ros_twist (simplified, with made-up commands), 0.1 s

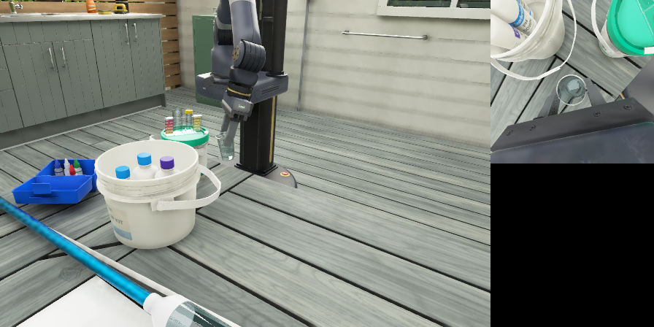R 488 324 187, 22 -17 -96, -63 -78 -1, 49. Camera 1178 876 527, -74 -52 -43, -58 81 2

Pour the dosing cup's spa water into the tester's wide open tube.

twist: {linear: {x: -0.019, y: -0.160, z: 0.063}, angular: {x: 0.44, y: 0.39, z: -0.89}}
gripper: {position: 0.045}
